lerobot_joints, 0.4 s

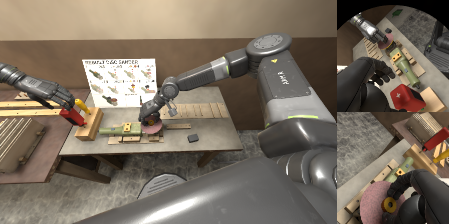R joints 96 33 -120 106 106 -29 -28, 389 -32 127, 0 0 -100, 6 100 0, 32, tips 15 24 124, 24 70 125, 7 70 125, -10 40 66, -21 39 60. L joints 72 44 -51 62 104 -109 -89, 494 318 252, 0 0 -100, 35 94 0, 62, tips 15 -8 124, 21 -85 125, 4 -86 125, -12 -86 122, -28 -88 109. Torso joints 358. Base. Head -17 53. Camera 66 -21 641, 56 -18 -81, -30 -95 0
{"right_j1.pos": 96.4, "right_j2.pos": 33.3, "right_j3.pos": -119.5, "right_j4.pos": 106.2, "right_j5.pos": 106.1, "right_j6.pos": -28.7, "right_j7.pos": -28.0, "right_grip.pos": 33, "right_thumb_x.pos": 14.7, "right_thumb_y.pos": 23.5, "right_thumb_z.pos": 124.0, "right_index_x.pos": 24.1, "right_index_y.pos": 70.2, "right_index_z.pos": 125.2, "right_middle_x.pos": 6.5, "right_middle_y.pos": 70.0, "right_middle_z.pos": 125.2, "right_ring_x.pos": -9.9, "right_ring_y.pos": 40.4, "right_ring_z.pos": 66.2, "right_little_x.pos": -21.4, "right_little_y.pos": 39.4, "right_little_z.pos": 59.7, "left_j1.pos": 72.3, "left_j2.pos": 44.4, "left_j3.pos": -51.3, "left_j4.pos": 61.7, "left_j5.pos": 104.3, "left_j6.pos": -108.7, "left_j7.pos": -89.2, "left_grip.pos": 65, "left_thumb_x.pos": 15.5, "left_thumb_y.pos": -8.1, "left_thumb_z.pos": 124.4, "left_index_x.pos": 20.7, "left_index_y.pos": -85.5, "left_index_z.pos": 125.3, "left_middle_x.pos": 4.0, "left_middle_y.pos": -85.5, "left_middle_z.pos": 125.0, "left_ring_x.pos": -12.3, "left_ring_y.pos": -85.7, "left_ring_z.pos": 121.8, "left_little_x.pos": -28.0, "left_little_y.pos": -88.0, "left_little_z.pos": 109.2, "t1.pos": 358.1, "forward.pos": 0.0, "left.pos": 0.0, "turn_left.pos": 0.0, "pan.pos": -17.4, "tilt.pos": 53.5}

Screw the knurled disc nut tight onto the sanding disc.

{"right_j1.pos": 82.7, "right_j2.pos": 29.6, "right_j3.pos": -99.9, "right_j4.pos": 91.4, "right_j5.pos": 118.6, "right_j6.pos": -60.1, "right_j7.pos": -71.1, "right_grip.pos": 33, "right_thumb_x.pos": 14.8, "right_thumb_y.pos": 23.7, "right_thumb_z.pos": 124.0, "right_index_x.pos": 24.1, "right_index_y.pos": 70.2, "right_index_z.pos": 125.2, "right_middle_x.pos": 6.5, "right_middle_y.pos": 70.1, "right_middle_z.pos": 125.2, "right_ring_x.pos": -9.9, "right_ring_y.pos": 40.4, "right_ring_z.pos": 66.3, "right_little_x.pos": -20.8, "right_little_y.pos": 39.5, "right_little_z.pos": 59.0, "left_j1.pos": 72.3, "left_j2.pos": 44.4, "left_j3.pos": -51.4, "left_j4.pos": 61.5, "left_j5.pos": 104.3, "left_j6.pos": -108.7, "left_j7.pos": -89.3, "left_grip.pos": 65, "left_thumb_x.pos": 15.5, "left_thumb_y.pos": -8.2, "left_thumb_z.pos": 124.4, "left_index_x.pos": 20.9, "left_index_y.pos": -86.1, "left_index_z.pos": 125.0, "left_middle_x.pos": 4.1, "left_middle_y.pos": -86.0, "left_middle_z.pos": 124.8, "left_ring_x.pos": -12.3, "left_ring_y.pos": -85.9, "left_ring_z.pos": 121.8, "left_little_x.pos": -27.7, "left_little_y.pos": -87.3, "left_little_z.pos": 109.0, "t1.pos": 357.7, "forward.pos": 0.0, "left.pos": 0.1, "turn_left.pos": 0.0, "pan.pos": -17.3, "tilt.pos": 53.4}
